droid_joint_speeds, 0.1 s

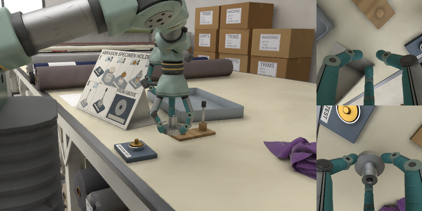R joints 111 10 -117 84 -91 84 -148, 531 -21 86, 1 0 -100, 99 16 1, 50, tips 0 -32 146, 29 16 146, -30 16 146. L joints 110 28 -108 77 -104 105 -82, 577 185 148, 0 0 -100, -8 -100 0, 30, tips 0 23 146, 20 -11 146, -20 -12 146. Torso joints 260. Base. Camera 227 -770 339, 32 92 -23, 94 -33 1

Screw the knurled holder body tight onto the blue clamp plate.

[0.23, -0.06, 0.18, 0.41, 0.07, 0.09, -0.27, 0.75, 0.000, 0.000, 0.000, 0.000, 0.000, 0.000, 0.000, 0.000, 0.000, 0.00, 0.00, 0.00, 0.00, 0.00, 0.00, 0.00, 0.79, 0.000, 0.000, 0.000, 0.000, 0.000, 0.000, 0.000, 0.000, 0.000, 0.000, 0.000, 0.000, 0.00]
